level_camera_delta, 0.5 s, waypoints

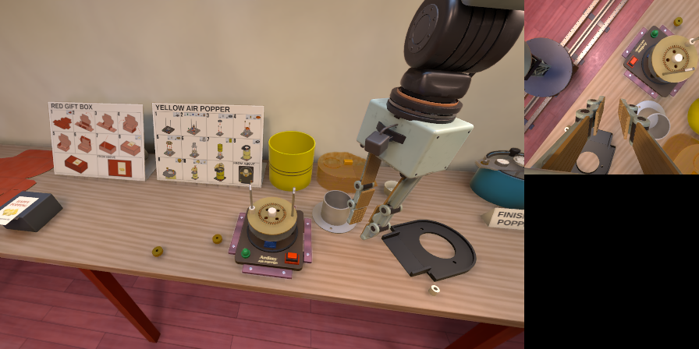R 199 387 323, -11 99 -2, -37 -2 93, 31. Base. Camera 545, -2 62 78, 100 3 0

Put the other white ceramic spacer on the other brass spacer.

R666594427497500503500 B500500500
